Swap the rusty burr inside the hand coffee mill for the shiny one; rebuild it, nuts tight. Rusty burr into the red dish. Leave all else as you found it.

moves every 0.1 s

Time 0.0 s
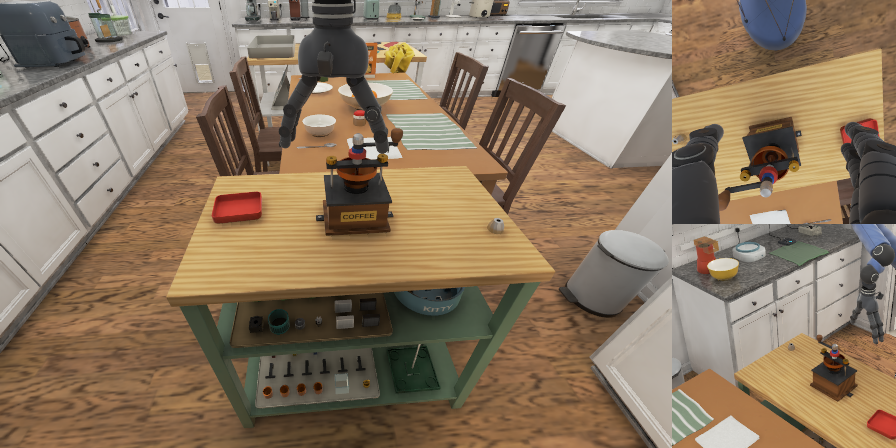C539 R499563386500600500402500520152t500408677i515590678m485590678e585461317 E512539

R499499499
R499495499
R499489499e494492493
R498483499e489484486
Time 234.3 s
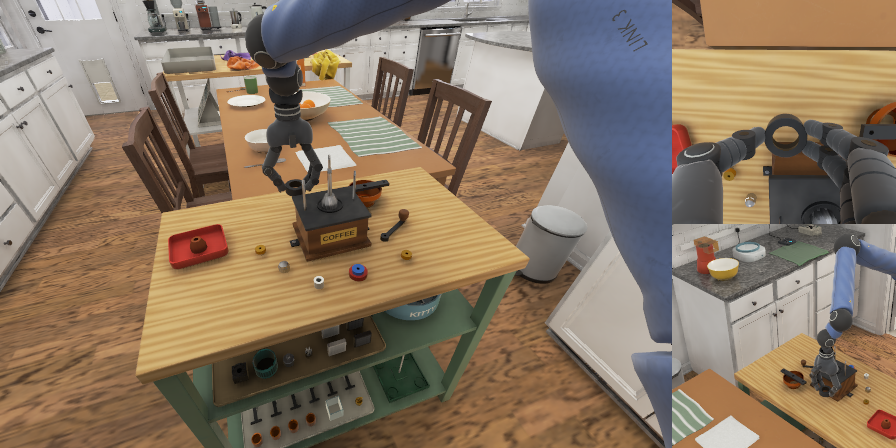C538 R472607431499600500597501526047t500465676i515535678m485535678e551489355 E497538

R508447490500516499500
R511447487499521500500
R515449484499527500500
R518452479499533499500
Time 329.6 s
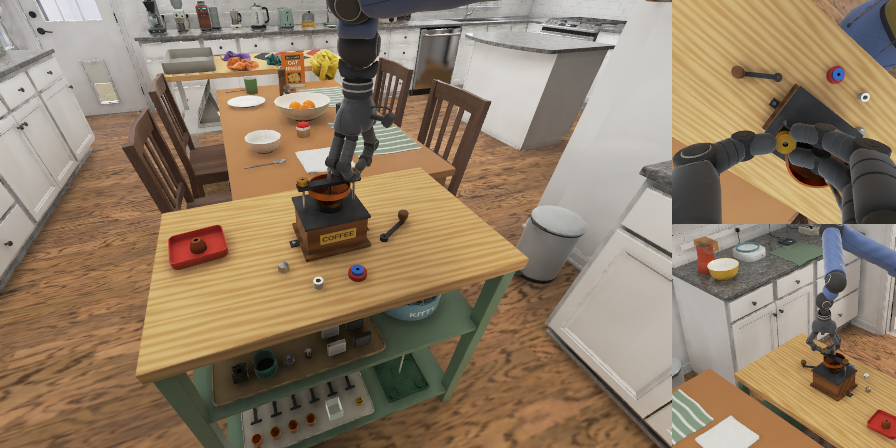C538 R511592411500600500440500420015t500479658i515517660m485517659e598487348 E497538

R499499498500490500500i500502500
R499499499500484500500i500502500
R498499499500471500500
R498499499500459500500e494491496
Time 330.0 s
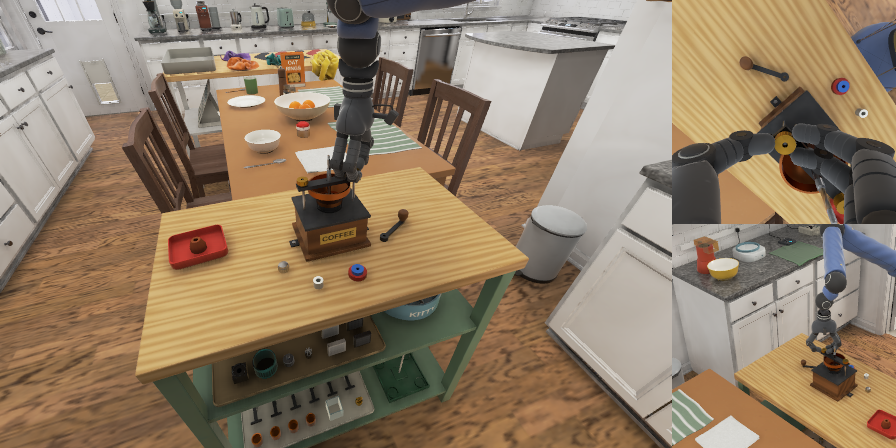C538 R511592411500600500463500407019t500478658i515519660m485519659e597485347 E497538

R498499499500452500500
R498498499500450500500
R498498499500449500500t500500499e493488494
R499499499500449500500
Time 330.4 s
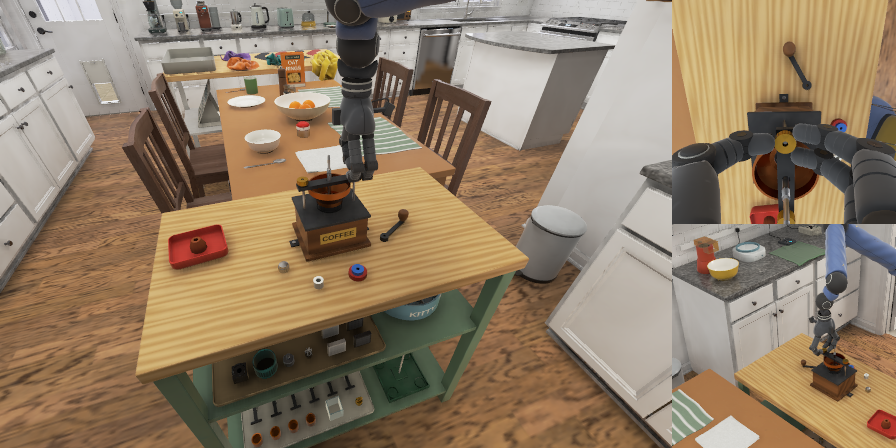C538 R510592411500600500535500406019t500478658i515519660m485519659e594480344 E497538

R499498498500449500500e492487492
R499499498500450501500
R499498499500450501500e491487492
R499498499500449500500
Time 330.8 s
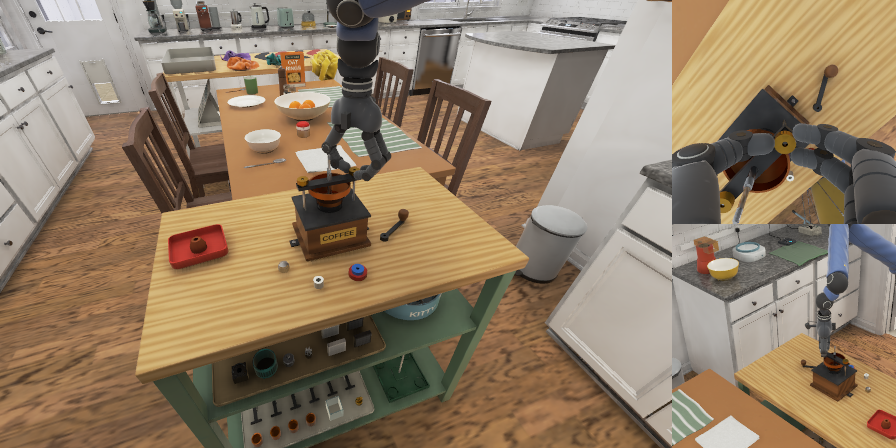C538 R510592411500600500590500456019t500478657i515519660m485519659e591473340 E497538

R498498498500451500500t500500501
R498499498500468500500
R500499499t500501500
hold
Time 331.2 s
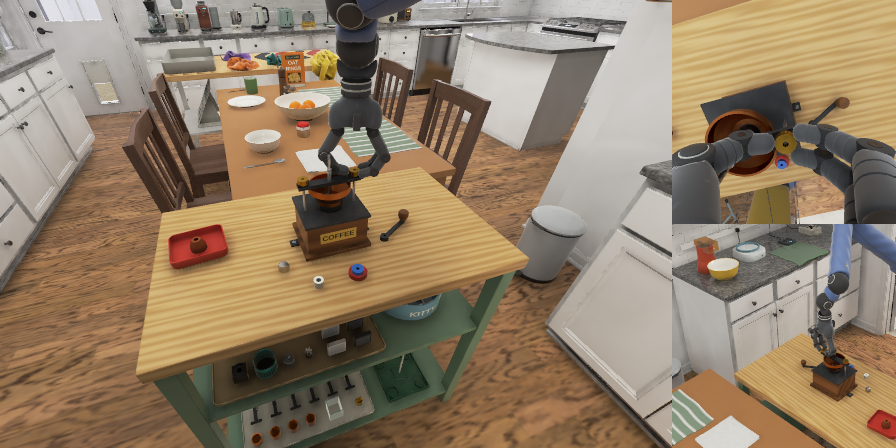C538 R510592411500600500600500502019t500478658i515519660m485519659e588469338 E497538

R500498499500500500500
hold
hold
R499499499500502500500t500500501i500497501m500498501
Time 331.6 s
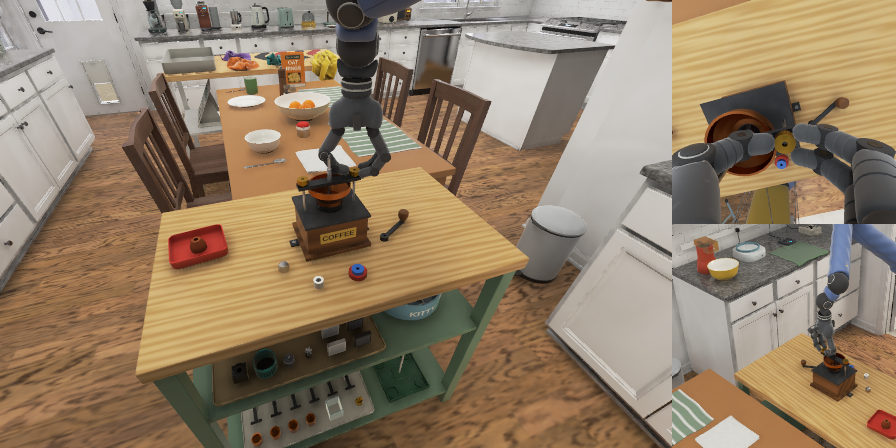C538 R510592411500600500600500502019t500478658i515519660m485519659e588469338 E497538

R499499499500503500500t500502500i500499500m500499500e506508506
R499498499501504500500t500508497i500495498m500495498
R499499499500506500500t500513493i500491495m500491495
R499499499500510500500t500511494i500493496m500493496
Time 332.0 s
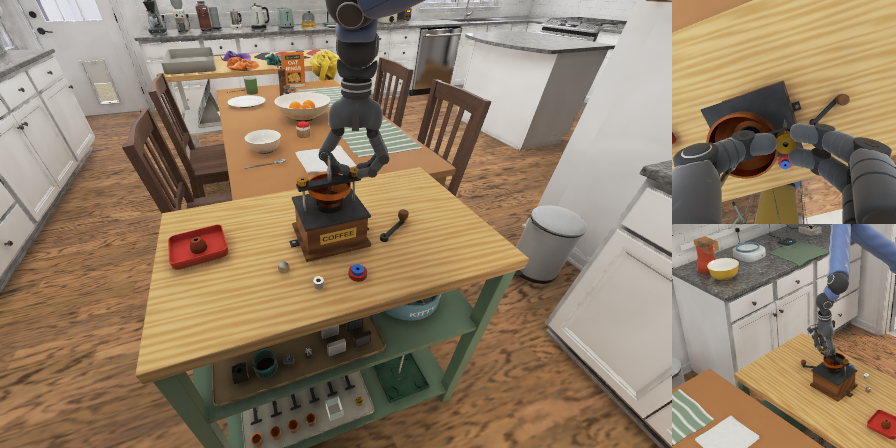C538 R510592411500600500600500494013t500481658i515516659m485516658e589471339 E497538

R499499499500516500500
R500498499500530500500t500510495i500494497m500494497
R500498499500543500500m500493497
R500498499501550500500t500511494i500493497e509516510
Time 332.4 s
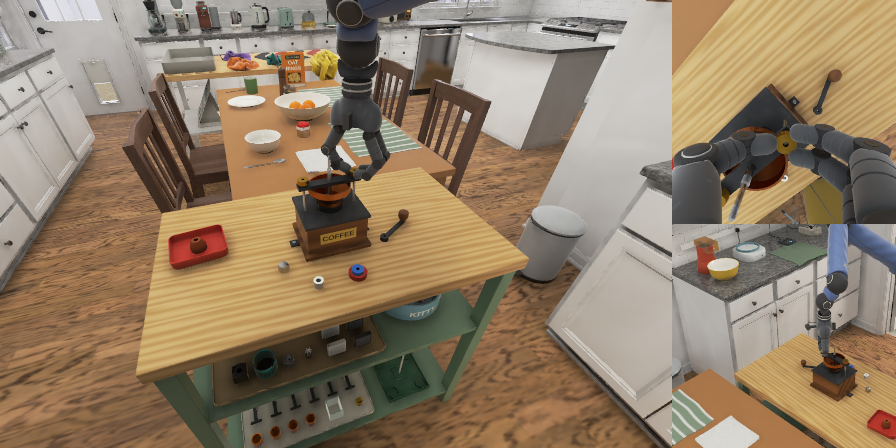C538 R510592411500600500585500447012t500481658i515516658m485516658e592476341 E497538

R500498499500551499500t500514493i500490496m500490496
R500498499500551499500
R500499498500551500500t500513493i500491496e508516509
R500499498501551500500t500511495i500493497m500492497
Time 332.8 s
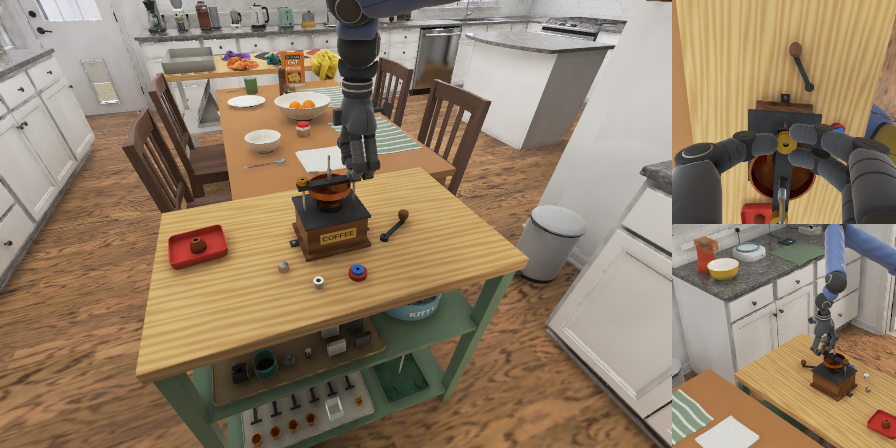C538 R510592411500600500525500403012t500481658i515515659m485516659e596481345 E497538

R500499498501550499500t500510495
R500499498500549499500i500494497m500493497e505515508
R499499498500548500500t500509495i500495498
R499499497500547500500m500494498e505513507
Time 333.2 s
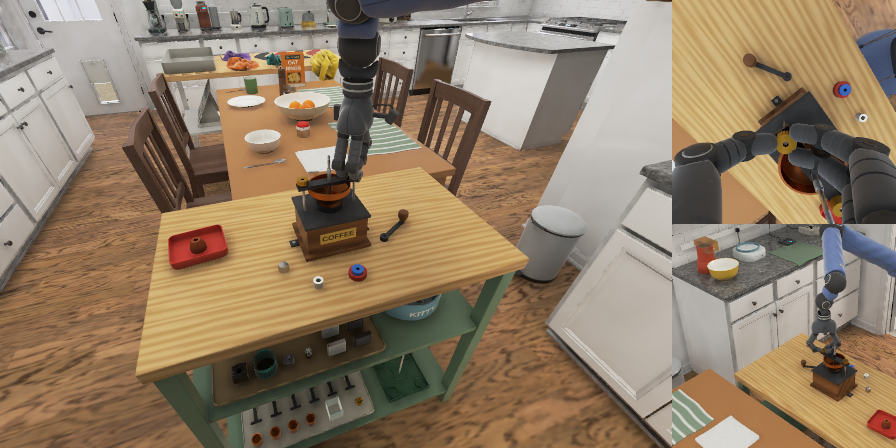C538 R511592411500600500454500411012t500481658i515515659m485516659e598487348 E497538

R499499497500532500500t500508496
R499499498500513500500
Ri500496498
Rm500495498
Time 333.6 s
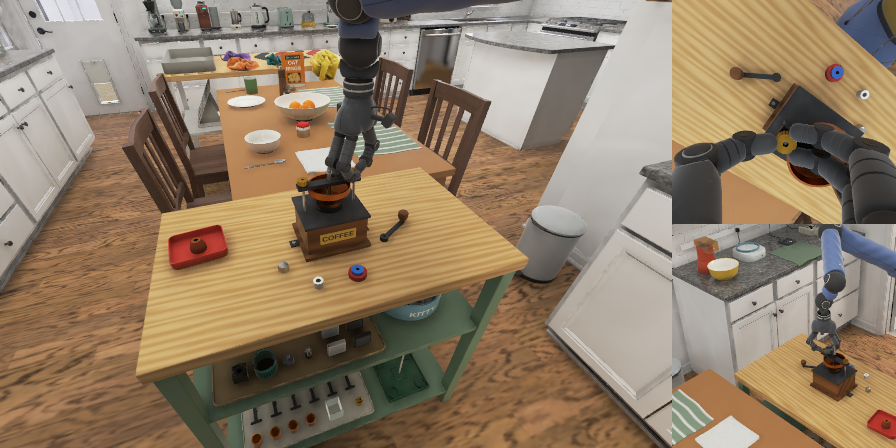C538 R511592411500600500437500422012t500481658i515516659m485516659e600489348 E497538

hold
Rt500507497
Rt500503498i500498499m500498499
R498499498500497499500t500499500i500501500m500501500e495494498
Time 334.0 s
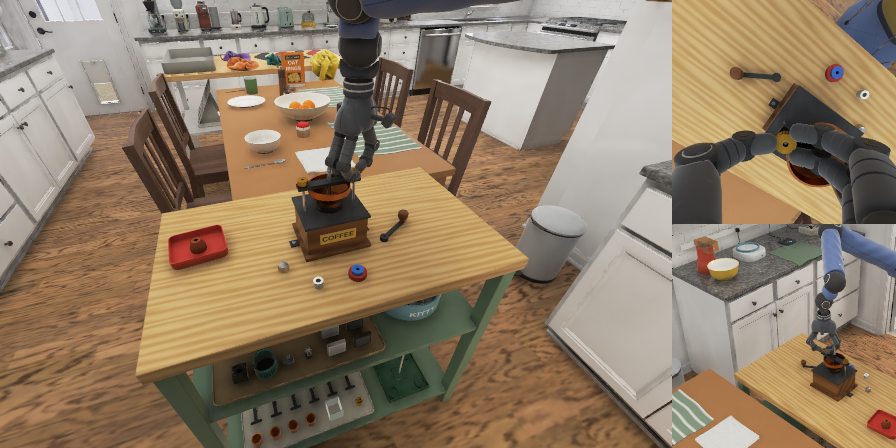C538 R511592411500600500437500422014t500480658i515516659m485517659e600489349 E497538

R498499498500495499500t500498500i500502500m500502500e493490495
R499499498500494500500t500498500i500503500m500503500e494490495
R499499499500491500500
R499499499501487500500e500501501
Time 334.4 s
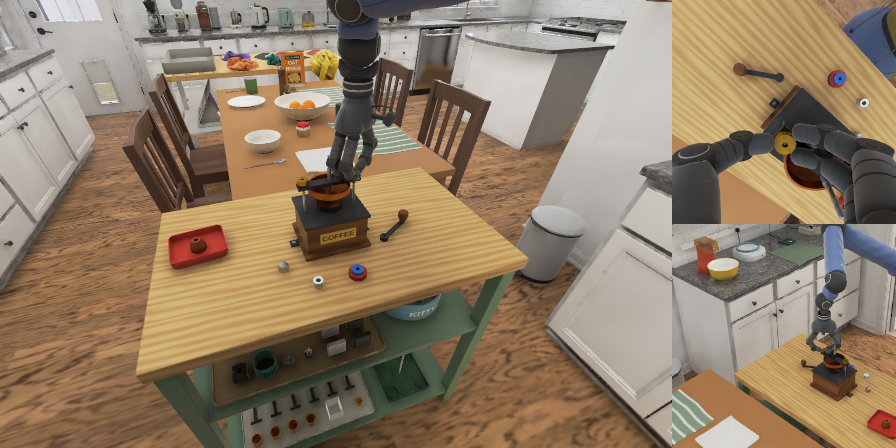C538 R511592411500600500447500415019t500478659i515519659m485519659e597484346 E497538

R498499499500475500500t500499500
R499499499500462500500
R498498499500454500500
R498498499500450500500t500501500i500501500
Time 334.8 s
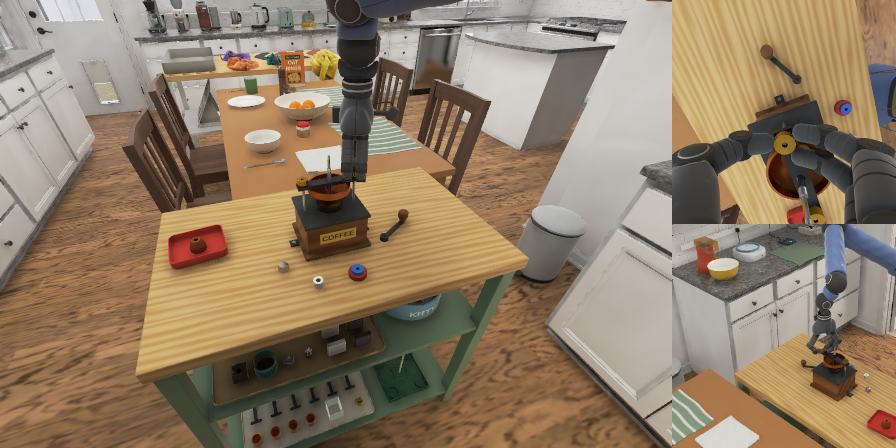C538 R510592411500600500501500400020t500477659i515519660m485520659e596482345 E497538

R498498499500449500500e493488494
R499499499500449500500
R499498499500449501500e492487493
R499499498500449501500
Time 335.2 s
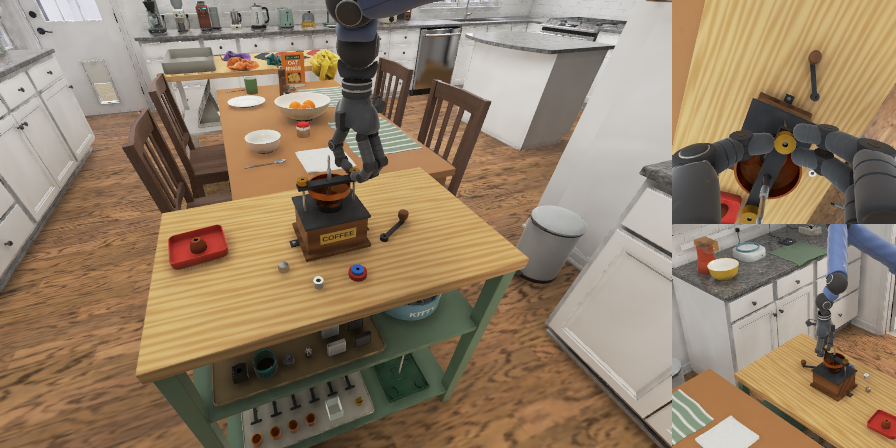C538 R510593411500600500570500429020t500478659i515520660m485520659e592476342 E497538

R499498498500450500500
R499499498500449500500e489487493
R498498499500449500500
R499498499500463500500
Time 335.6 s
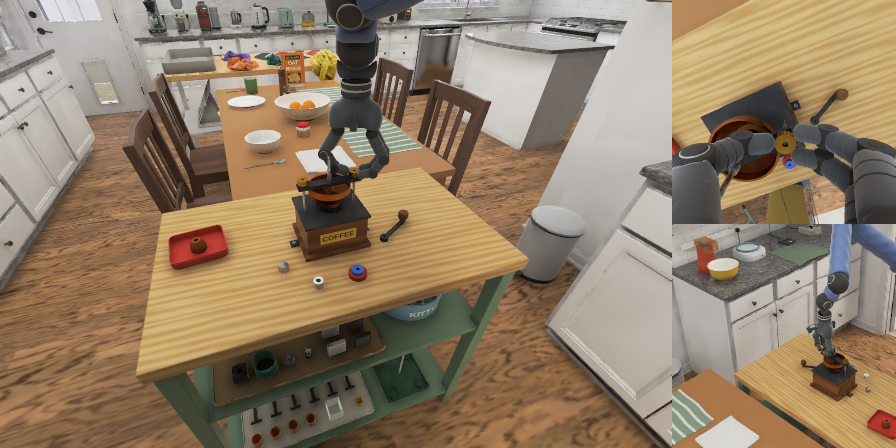C538 R510593411501600500600499494020t500478659i515520660m485520659e588470338 E497538

R499499498500483501500
R500499499
hold
Rm500500501
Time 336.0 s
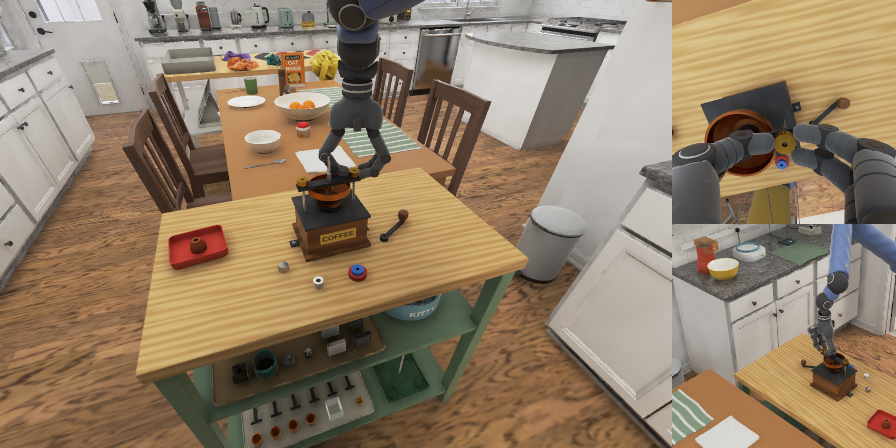C538 R510593411500600500600500502020t500478659i515520660m485520659e588469338 E497538

R499498499500501499500t500501499
R499499499500502499500t500506498i500496499m500496499e502506504
R499499499500504500500t500512494i500492496m500491496e507511507
R500499499500506500500t500517491i500487494m500487493e508513508
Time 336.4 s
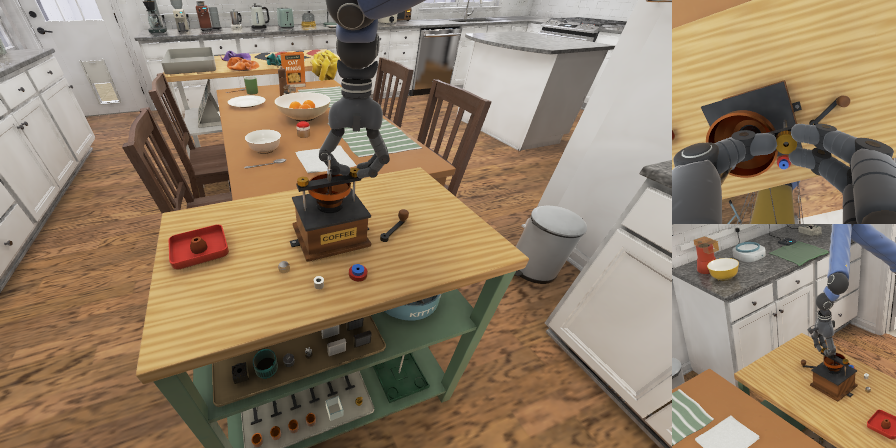C538 R510592411500600500600500498013t500481658i515517658m485516659e589471339 E497538

R500498499500508500500t500516491
R500498499500512500500t500517491i500489495m500489495e502504503
R500498499501524500500t500516491
R500498499501539499500t500515492i500490496m500490496e505510507
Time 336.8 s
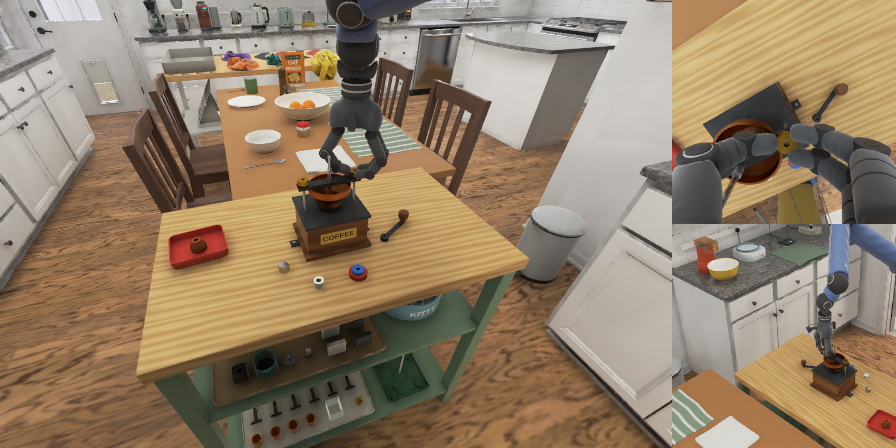C538 R510593411500600500596500471011t500482658i515516658m485516659e591473340 E497538

R501498499500549500500t500513493i500491497m500491496
R501498499500551500500t500512493i500492496m500492496e509516509
R501499499500551500500t500511494i500494497m500493497
R500499498500552499500t500510494m500494497
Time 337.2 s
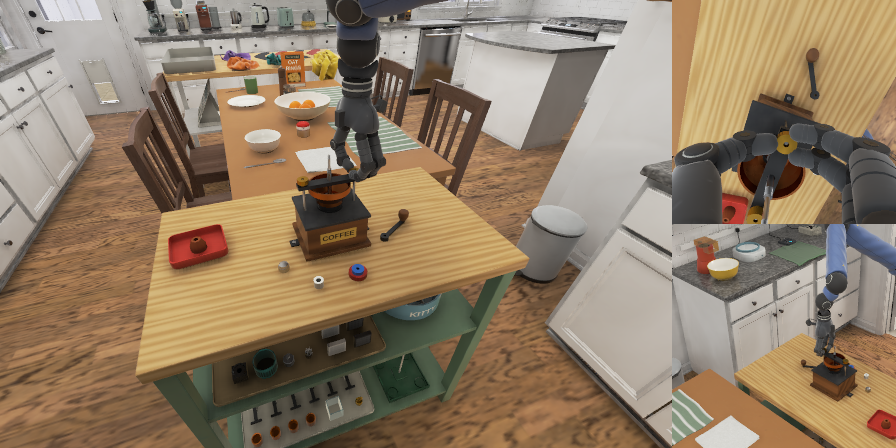C538 R510592411500600500550500413012t500481658i515516659m485516659e594478343 E497538

R500499498500552500500t500509495i500496498m500495497e507515509
R500498498501551500500t500508495
R500499497501550499500t500508496m500495498
R500499497500549499500
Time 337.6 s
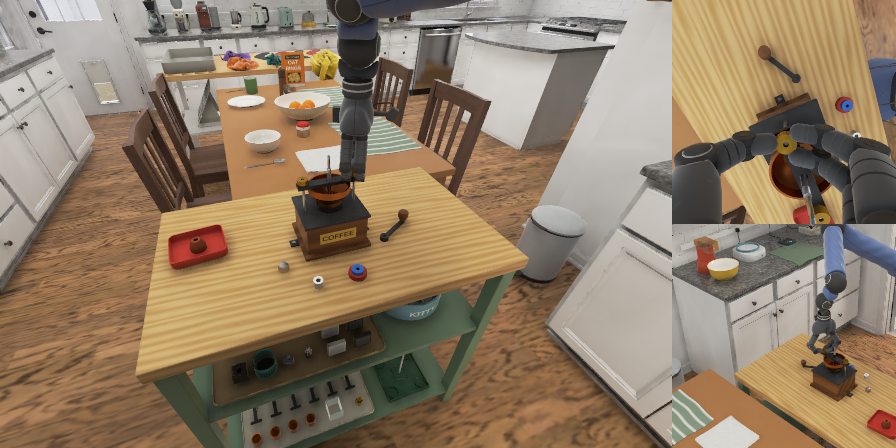C538 R511592411500600500478500402013t500481658i515516659m485517659e597484346 E497538

R499499497500549500500t500509495e505514507
R499499497500540500500
R499498497500521500500
Rt500510495i500495498m500494497
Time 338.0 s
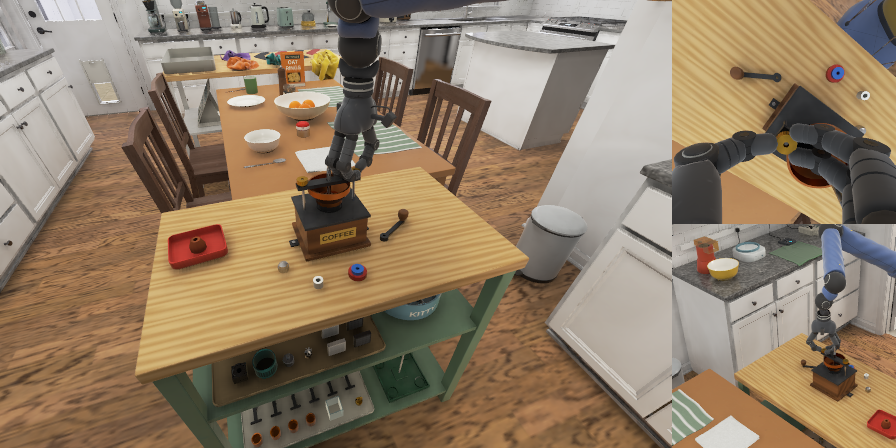C538 R511592411500600500437500422013t500481658i515516659m485517659e599488348 E497538

hold
hold
R498499498500498500500t500505498i500497499m500496499e497497500
R498499498500497500500t500501500i500499500m500499500e495493498
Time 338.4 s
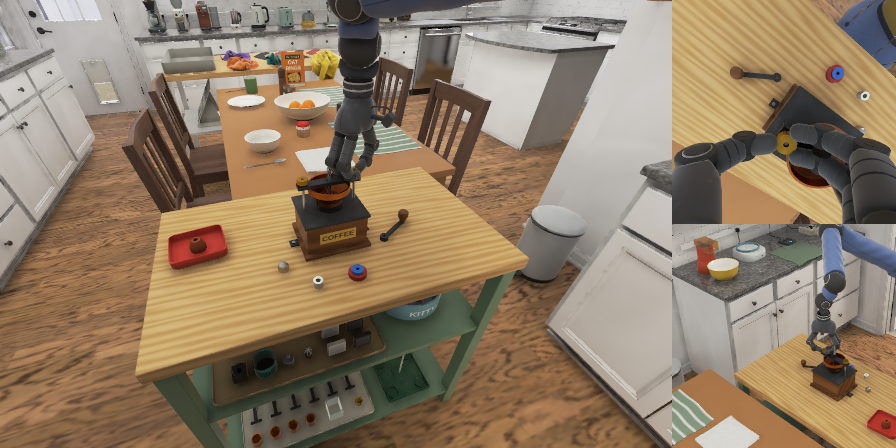C538 R511592411500600499438499421013t500481658i515516659m485517659e599488348 E497538

R498498498501496500500t500499500i500501500m500501500e495491496
R499499498501494500500t500498500i500503500m500503500e495492496
R499499498500490500500t500499499
R499499499500484500500
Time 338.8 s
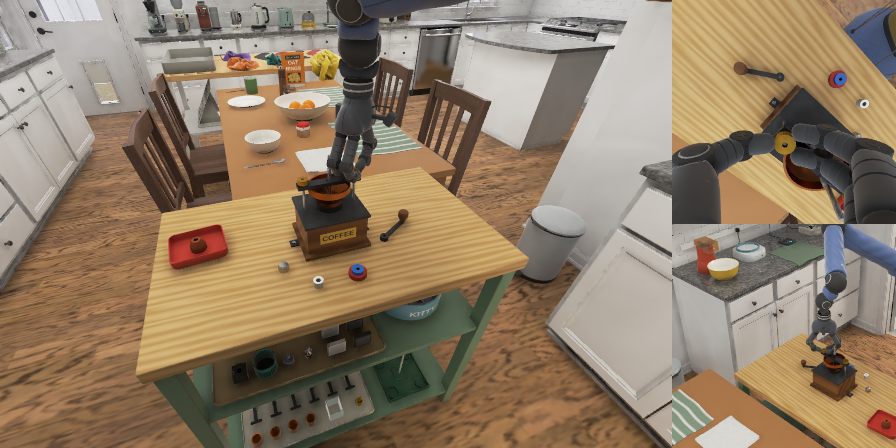C538 R511592411500600500448500414018t500478658i515518659m485519659e597483346 E497538

R498499499500470500500
R498498499500457500500e492489495
R498498499500453500500
R498498499500455500500e496496498
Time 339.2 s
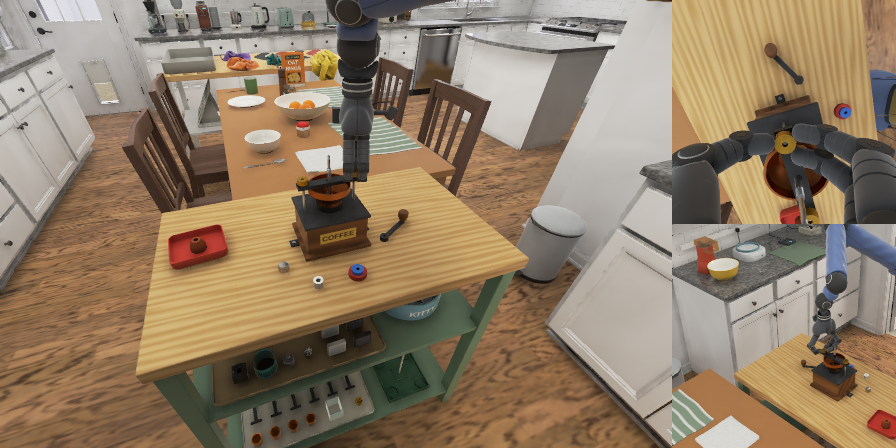C538 R510592411500600500507500400019t500478658i515519659m485520659e594479344 E497538

R499499499500456500500
R499499499500454500500
R498498498500451501500e492488494
R498498498500449501500
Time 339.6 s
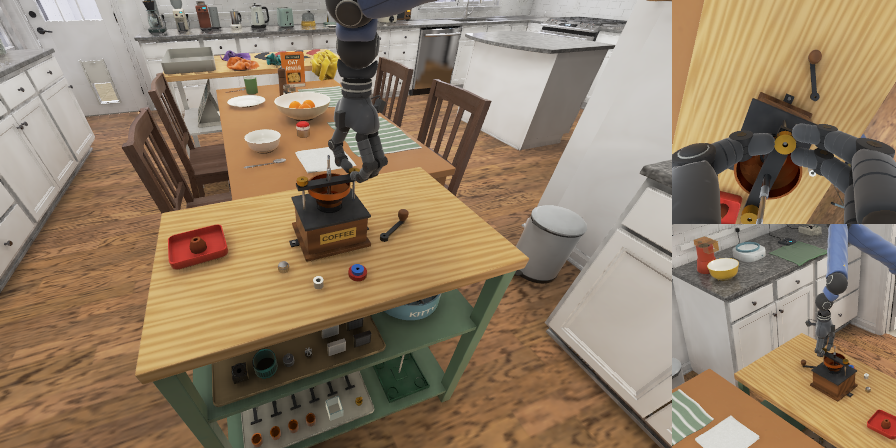C538 R510592411500600499570500428019t500478658i515519659m485520659e592476342 E497538

R499498498501449500500
R499499499501449500500e489487492
R499498499500450500500
R499498498500463500500
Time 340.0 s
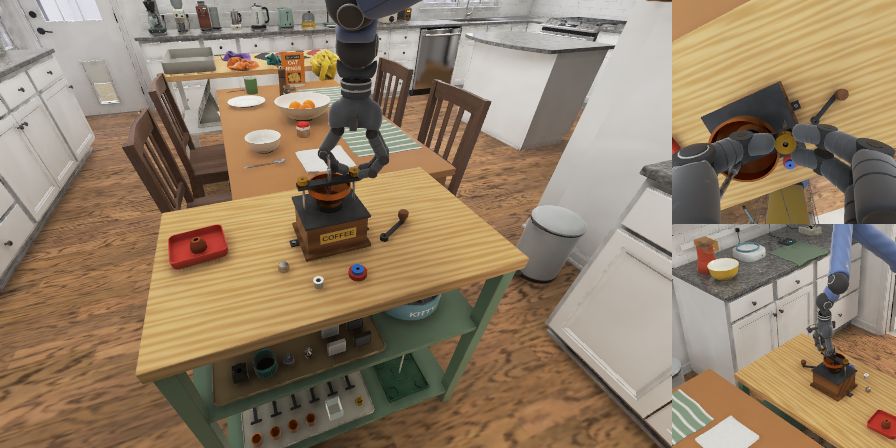C538 R510592411500600500600500494019t500478658i515519659m485520659e587469338 E497538

R500498498500483500500
R500499499
hold
Rt500501501i500500501m500500501
Ri500496501m500496501
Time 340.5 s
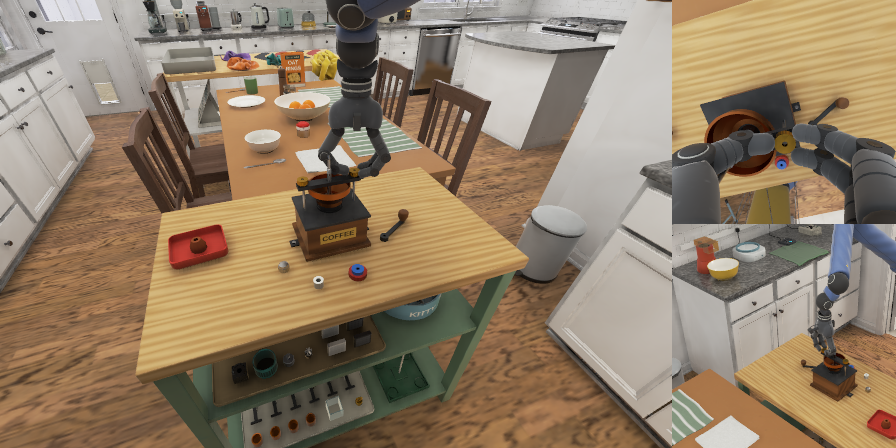C538 R510592411500600500600500502019t500478658i515519660m485520660e586468337 E497538

R499499499
Rt500501500i500495500m500495500
Rt500504498i500498498m500498498
Rt500510495i500494496m500494496
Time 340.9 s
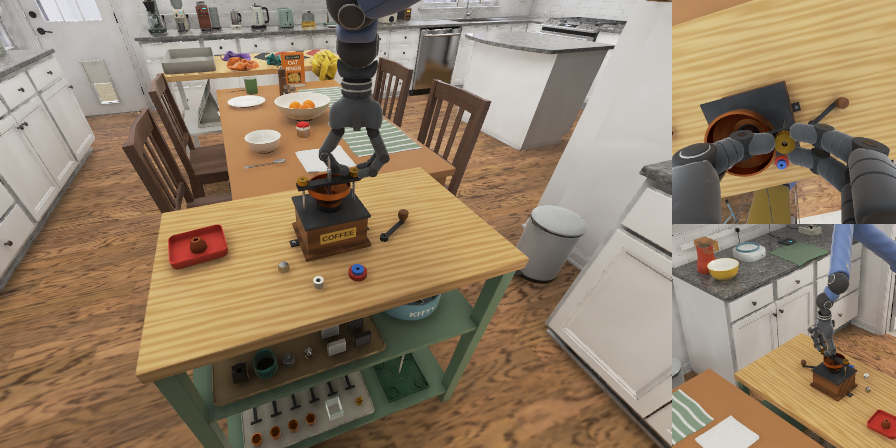C538 R510592411500600500600500502015t500479659i515516660m485516660e586468337 E497538

Rt500515492i500490494m500491494
R499499499500506500500t500515492m500490495e505508506
R500498499500516500500i500489494m500489495
R500498499500529500500t500514493i500488494
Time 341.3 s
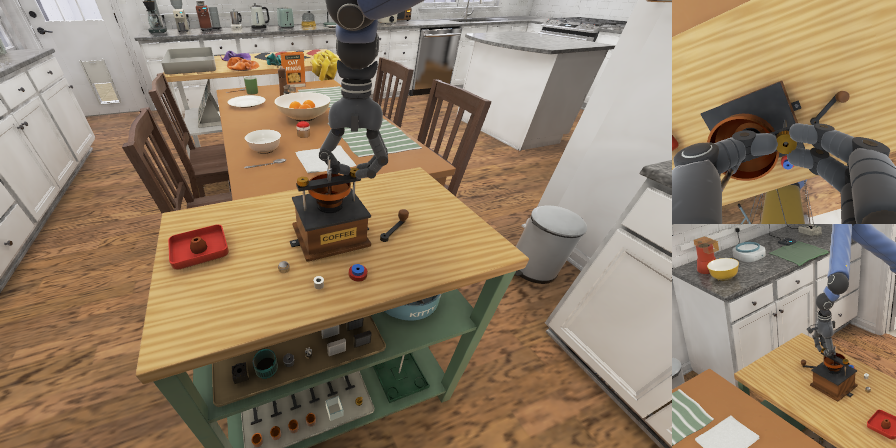C538 R510592411500600500599500486012t500481658i515516659m485515659e588470338 E497538

R500498499500542500500
R500498500500549500500
R500498499501551500500
R500499499501551499500e508516510
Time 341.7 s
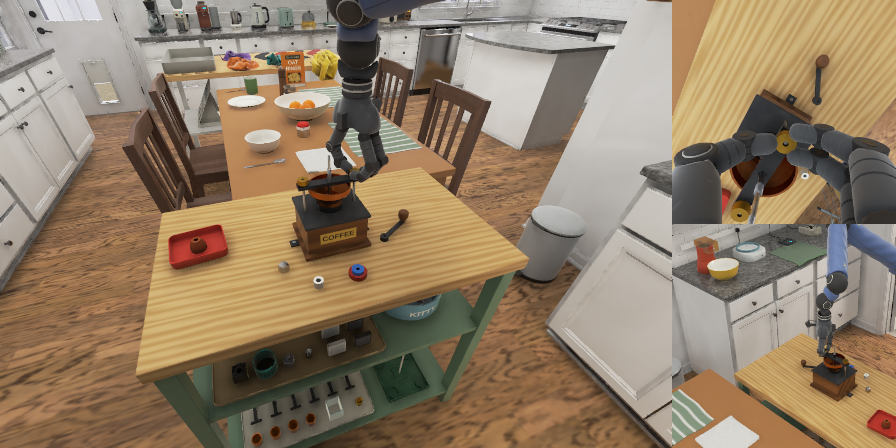C538 R510592411500600500565501424011t500481658i515515659m485514659e593477342 E497538

R500499499500551499500
R500498499500551500500e507515509
R501499498500551500500
R500499498500551500500
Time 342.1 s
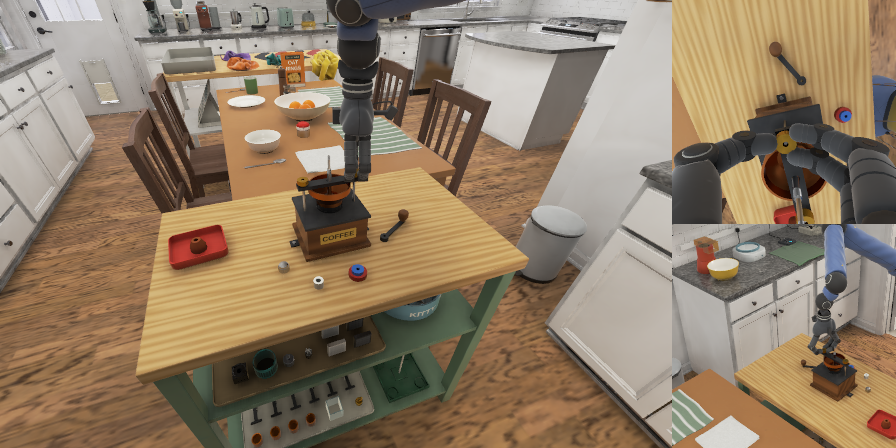C538 R510593411500600500495500400011t500481658i515515659m485515659e596482345 E497538

R500499498500550500500e506515508
R500499497500549499500
R500499497500538499500
R499498498500519500500
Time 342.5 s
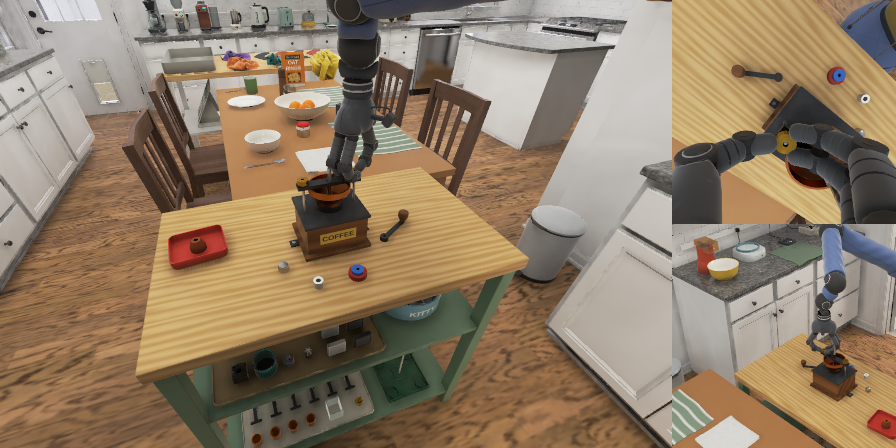C538 R511593411500600500438500421011t500481658i515515659m485515659e599488348 E497538

hold
hold
R499499498500498500500t500511494i500492496m500493496e497495498
R499499498500496500500t500504498i500497499m500497499e495491496
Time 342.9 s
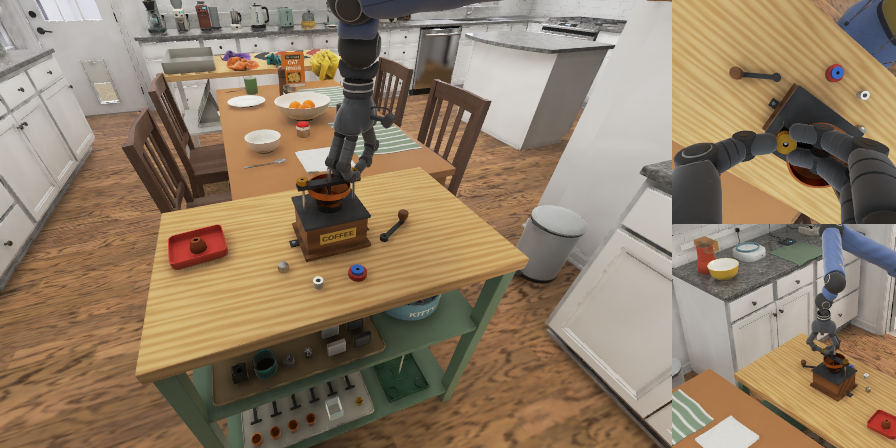C538 R511593411500600500437500422011t500481658i515515659m485515659e598487348 E497538

R499498498501495500500t500499500i500501500m500501500e494491496
R499499498501494500500t500498500i500502500m500502500e495492496
R499499498500490500500t500497500i500503500m500503500
R499499498500483500500
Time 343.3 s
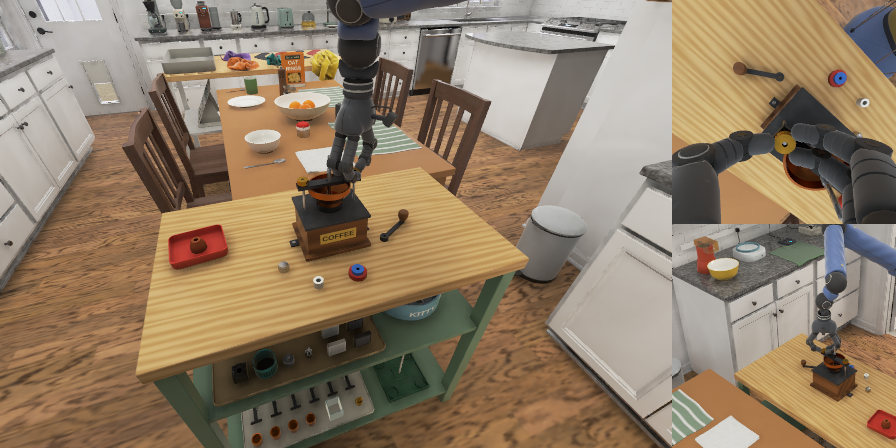C538 R511592411500600500448500415018t500477659i515518660m485518660e597483346 E497538

R499499499500469500500m500502500
R499498499500457500500e492489495
R498498499500453500500t500501500e493492497
R498498499500455500500i500501500m500501500
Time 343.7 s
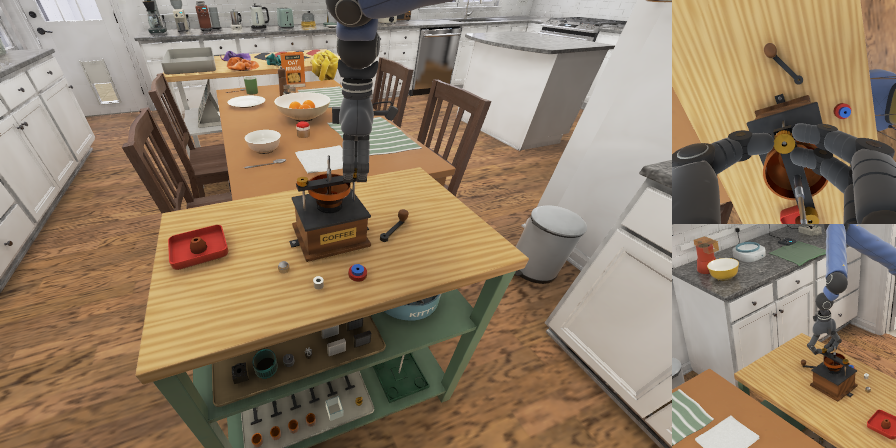C538 R510592411500600500506500400019t500477659i515519660m485519660e594479344 E497538

R499499500500455500500
R499499499500453500500
R498499498500451500500
R498498498500450501500e491487492
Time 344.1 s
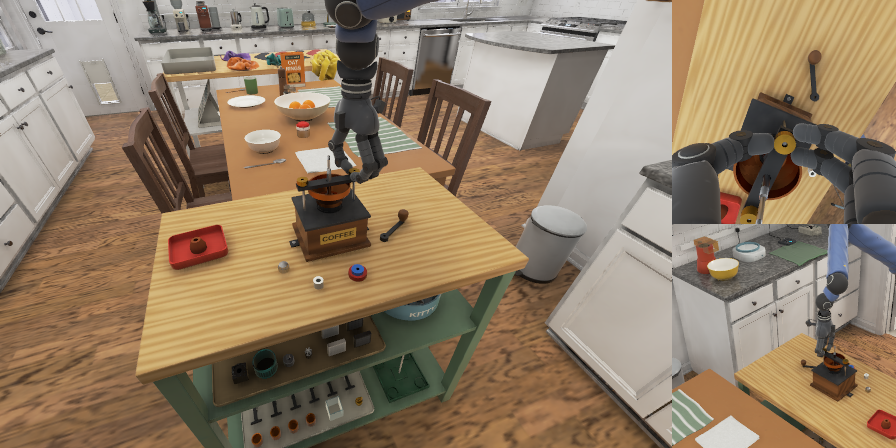C538 R510593411500600500570500428020t500477659i515520660m485520660e591475341 E497538

R499498499500449501500
R499498499500449500500
R498498498500449500500
R499498498500462501500
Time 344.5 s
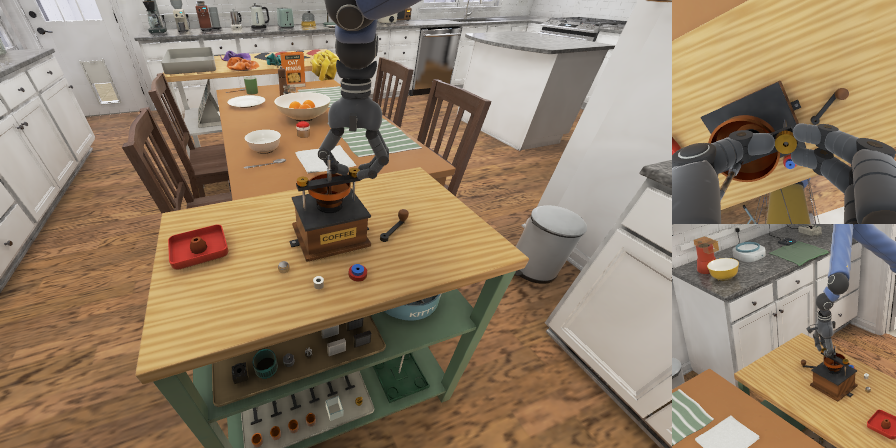C538 R510592410500600500600500494020t500478659i515520660m485520660e586468337 E497538

R500498499500483501500
R500499499500496500500m500501500
hold
Ri500499500m500499500
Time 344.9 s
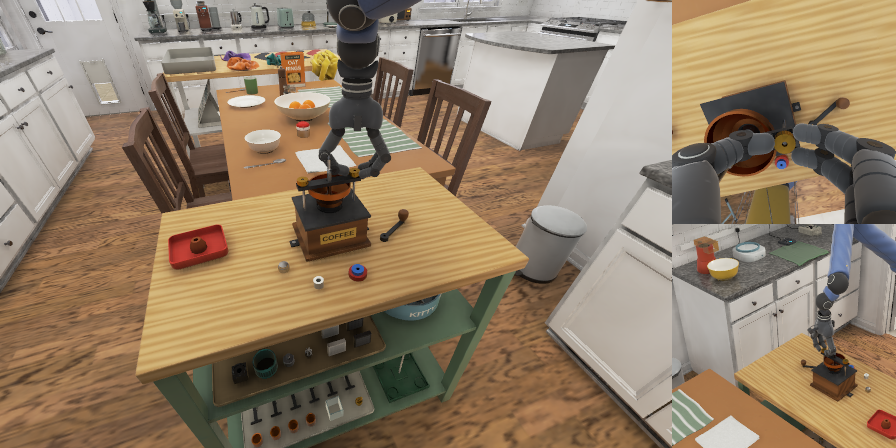C538 R510592411500600500600500502020t500478658i515520660m485520660e586467337 E497538

Ri500495500m500495500
hold
R499499499i500495500m500495500
Rt500503499i500498499m500499499
Rt500509496i500494497m500495497
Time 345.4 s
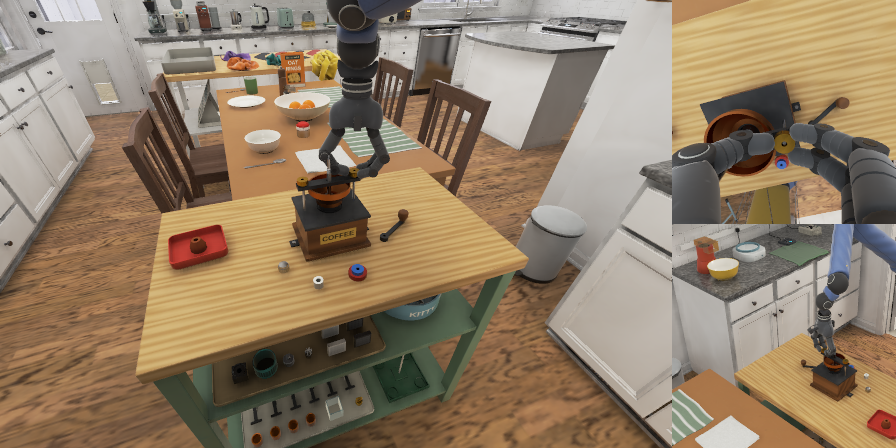C538 R510592411500600500600500502015t500478658i515516660m485516660e586467337 E497538

Rt500514492i500490494m500491494
R499499499501506500500t500514492i500489494m500490494
R499498499501516500500t500514493i500488494m500489495e508511507
R500498499500530500500
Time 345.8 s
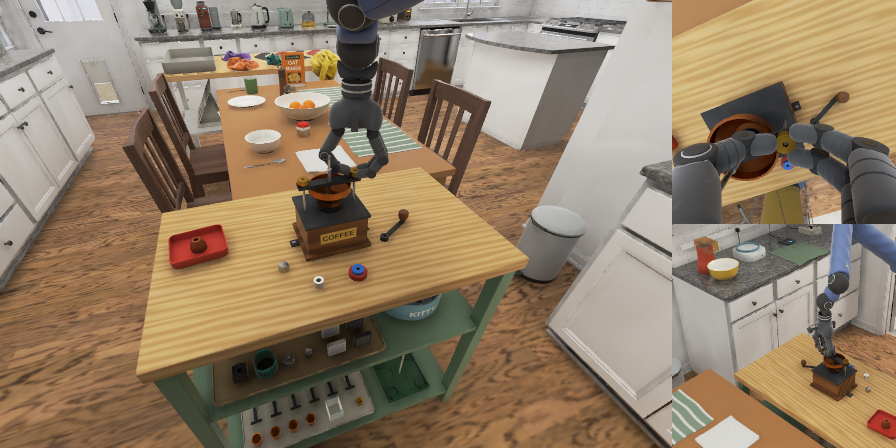C538 R510592411500600500599500486011t500481657i515515659m485515658e588469338 E497538

R500498499500542500500
R500498499500549500500
R500498499500551500500e508516511
R500498499500551500500
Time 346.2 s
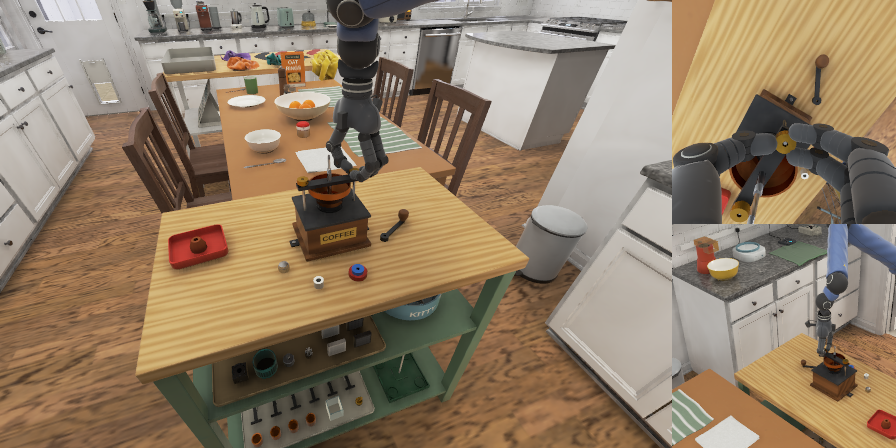C538 R510592411500600500565500424011t500481658i515515659m485514659e592475341 E497538

R500498499500551499500
R500498499500551499500e507516510
R500499499500552500500
R500498498501551500500e507515508
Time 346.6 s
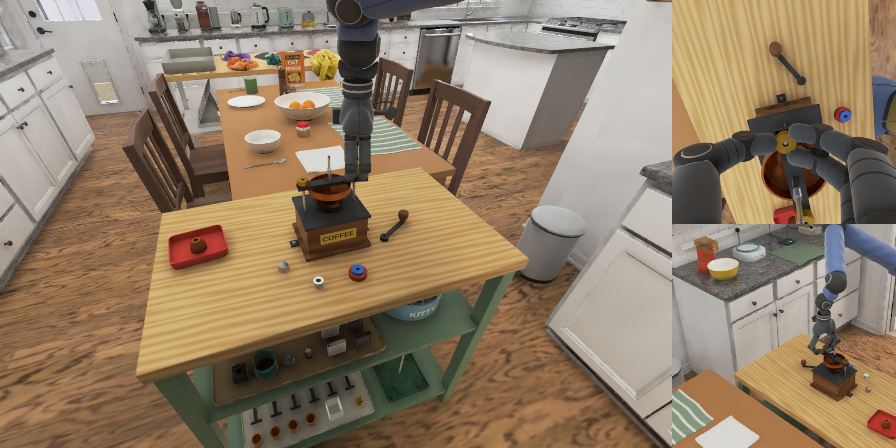C538 R511593411500600500495500400011t500481658i515513659m485515659e596482345 E497538

R500499498500551500500
R498498498500550500500i500492496
R498498498500539499500e502510506
R498498499500519499500
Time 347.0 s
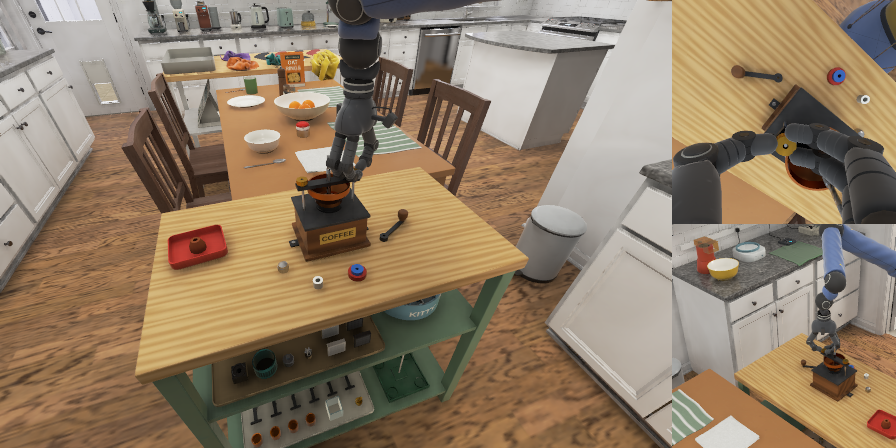C538 R511593410500600500438500421010t500481658i515510659m485518660e599487347 E497538

Ri500495497m500486494
hold
hold
Rt500507496i500498498m500492497e496497500
R497497500t500499500i500499500m500499500e494493497
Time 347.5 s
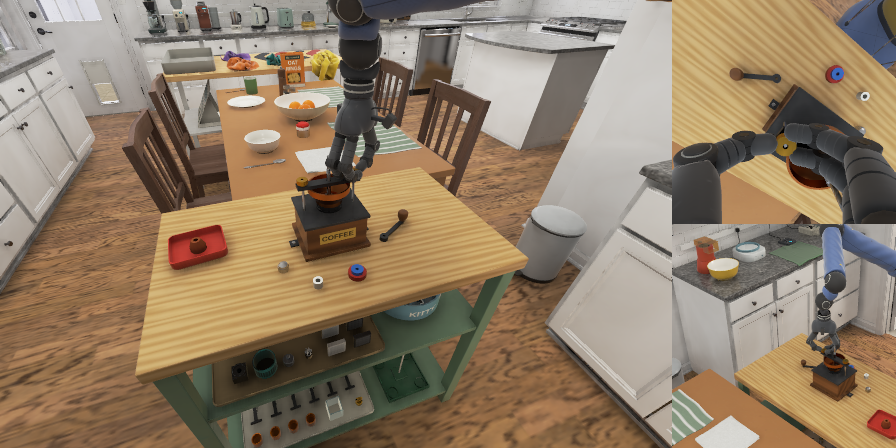C538 R511593411500600500437500422011t500481658i515510659m485518660e598487347 E497538

R497496500t500498500i500502500m500501500e493491496
R497495500t500498500i500503500m500502500e493491496
R497491500t500497499i500504499m500503499e494491497
R497484500t500493500i500514499m500507499
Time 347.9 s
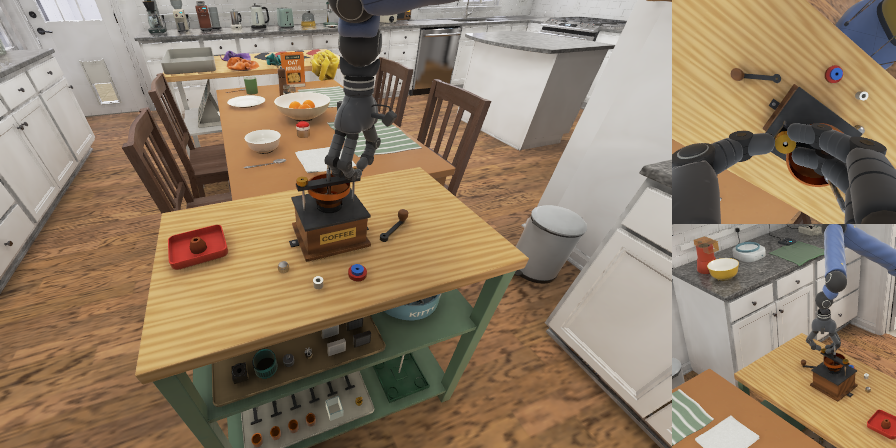C538 R511591411500600500437500422018t500477658i515514659m485521660e597483345 E497538

R497475499i500517500m500509500e497494497
R498470499i500515500m500505500e498495497
R499471499i500506501e497493495
R498475499500498500500
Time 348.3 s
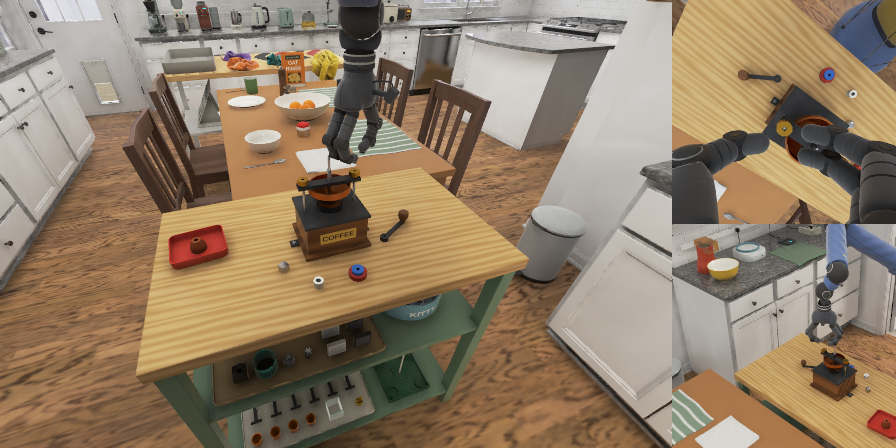C538 R511579411500600500438500422034t500471658i515529660m485528660e596479343 E497538

R495482498500492500500i500498500
R491487496500485500500i500499500
R485491494500473499500i500499500
R479491492500461499500e480486496
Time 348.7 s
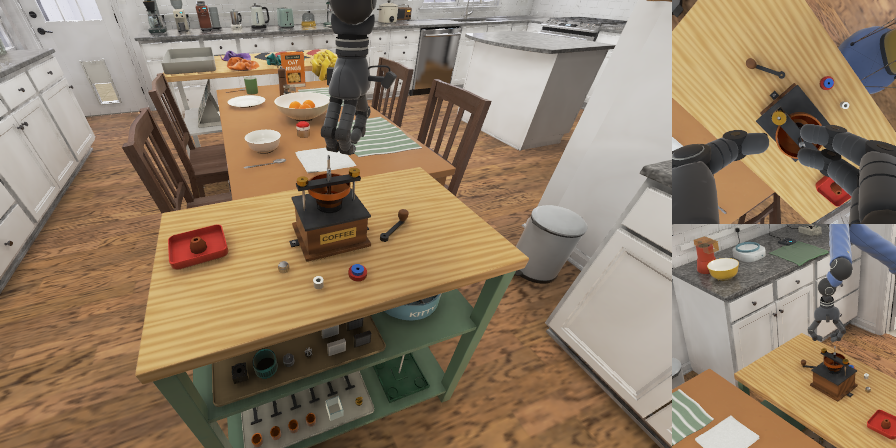C538 R506574409500600500465500406034t500471658i515528660m485528660e592474341 E497538

R475493491500455500500e478485495
R474495491500453500500e478486494
R475497491500452500500e478488495
R474498491500451501500e479489495
